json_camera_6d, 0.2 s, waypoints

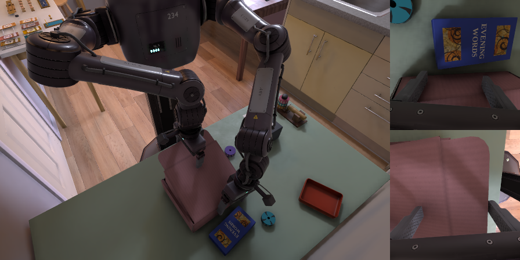R -20 73 779, -3 57 82, -57 -68 45, 107. L 122 248 770, -20 73 65, -80 25 -54, 90. Base. Camera 805, -3 -63 -77
{"right": {"position": [-0.020, 0.073, 0.779], "rotation": [-0.820, 0.454, -0.348, -0.571, -0.684, 0.454], "gripper": 0.107}, "left": {"position": [0.122, 0.248, 0.770], "rotation": [0.560, 0.629, -0.538, -0.803, 0.253, -0.540], "gripper": 0.090}, "base": [0.000, 0.000, 0.000]}

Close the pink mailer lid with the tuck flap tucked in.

{"right": {"position": [-0.018, 0.081, 0.781], "rotation": [-0.821, 0.452, -0.350, -0.571, -0.632, 0.524], "gripper": 0.107}, "left": {"position": [0.122, 0.249, 0.770], "rotation": [0.560, 0.630, -0.538, -0.803, 0.253, -0.540], "gripper": 0.090}, "base": [0.000, 0.000, 0.000]}
